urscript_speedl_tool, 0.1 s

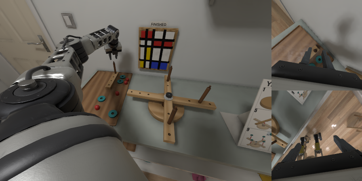R 361 205 -8, 0 100 0, 65 0 -76, 110. L -174 299 729, -19 88 43, 91 0 42, 34. Base. Head 49 41. Camera 474, 0 66 75, 100 0 0

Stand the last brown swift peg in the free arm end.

speedl(in_tool([0.000, 0.000, 0.000, 0.00, 0.00, 0.00]), a=5) # right
rq_move(0) # right
speedl(in_tool([-0.012, -0.001, 0.024, 0.00, 0.00, 0.00]), a=5) # left
rq_move(176) # left
set_base([0.000, 0.000, 0.00])
set_head([0.00, 0.00])
